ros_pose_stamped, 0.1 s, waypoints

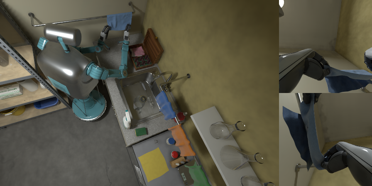R 658 -195 310, 93 23 29, -28 -8 96, 0, tips 16 44 122, 22 56 125, 4 53 124. L 515 -64 322, 94 -5 33, 33 7 -94, 0, tips 15 -44 122, 22 -55 125, 4 -52 123. Base. Camera -368 -679 1278, 42 6 -91, 45 -88 15
right_pose: {position: {x: 0.6581, y: -0.1948, z: 0.3099}, orientation: {x: 0.371, y: 0.466, z: 0.635, w: 0.492}}
right_gripper: {position: 0.0000}
right_thumb: {thumb_x: 0.0156, thumb_y: 0.0443, thumb_z: 0.1220}
right_index: {index_x: 0.0219, index_y: 0.0557, index_z: 0.1248}
right_middle: {middle_x: 0.0043, middle_y: 0.0531, middle_z: 0.1236}
left_pose: {position: {x: 0.5151, y: -0.0643, z: 0.3218}, orientation: {x: -0.381, y: 0.438, z: -0.564, w: 0.588}}
left_gripper: {position: 0.0000}
left_thumb: {thumb_x: 0.0152, thumb_y: -0.0444, thumb_z: 0.1217}
left_index: {index_x: 0.0220, index_y: -0.0549, index_z: 0.1246}
left_middle: {middle_x: 0.0039, middle_y: -0.0516, middle_z: 0.1231}
base: {forward: 0.0000, left: 0.0000, turn_left: 0.000}

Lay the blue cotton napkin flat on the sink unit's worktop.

right_pose: {position: {x: 0.6460, y: -0.2038, z: 0.3205}, orientation: {x: 0.383, y: 0.470, z: 0.622, w: 0.496}}
right_thumb: {thumb_x: 0.0169, thumb_y: 0.0554, thumb_z: 0.1175}
right_index: {index_x: 0.0198, index_y: 0.0449, index_z: 0.1207}
right_middle: {middle_x: 0.0048, middle_y: 0.0512, middle_z: 0.1225}
left_pose: {position: {x: 0.5060, y: -0.0721, z: 0.3312}, orientation: {x: -0.381, y: 0.440, z: -0.564, w: 0.586}}
left_thumb: {thumb_x: 0.0172, thumb_y: -0.0562, thumb_z: 0.1168}
left_index: {index_x: 0.0206, index_y: -0.0444, index_z: 0.1204}
left_middle: {middle_x: 0.0041, middle_y: -0.0496, middle_z: 0.1221}
base: {forward: -0.0001, left: -0.0001, turn_left: 0.000}
